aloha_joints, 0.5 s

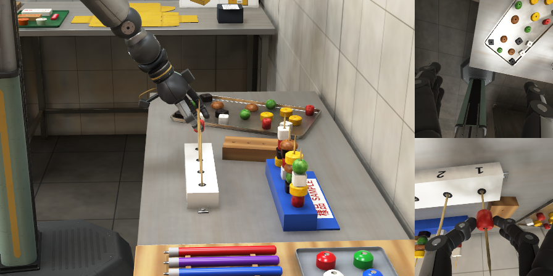R joints 54 101 -101 110 -9 -12 7, 401 -572 112, 55 -5 -84, 14 99 3, 23, tips 0 -20 144, 23 106 126, 0 21 147, -23 33 146. L joints 126 1 -109 92 -71 35 -89, 483 -54 404, 0 0 -100, 0 -100 0, 126, tips 0 76 145, 23 -74 147, 0 -74 147, -23 -74 147. Torso joints 849. Base. Camera 111 -2166 717, 18 91 -37, 98 -19 0
[2.197, 0.024, -1.900, 1.604, -1.236, 0.615, -1.562, 1.00, 0.000, 0.076, 0.145, 0.023, -0.074, 0.147, 0.000, -0.074, 0.147, -0.023, -0.074, 0.147, 0.939, 1.762, -1.768, 1.913, -0.166, -0.212, 0.126, 0.18, 0.000, -0.020, 0.144, 0.023, 0.106, 0.126, 0.000, 0.021, 0.147, -0.023, 0.033, 0.146, 0.849, 0.000, 0.000, 0.000]

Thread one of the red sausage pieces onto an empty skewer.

[2.197, 0.025, -1.900, 1.605, -1.236, 0.615, -1.561, 1.00, 0.000, 0.076, 0.145, 0.023, -0.074, 0.147, 0.000, -0.074, 0.147, -0.023, -0.074, 0.147, 0.878, 1.653, -1.836, 1.813, -0.033, -0.217, 0.120, 0.07, 0.000, -0.018, 0.144, 0.023, 0.106, 0.126, 0.000, 0.017, 0.147, -0.023, 0.033, 0.147, 0.849, 0.000, 0.000, 0.000]
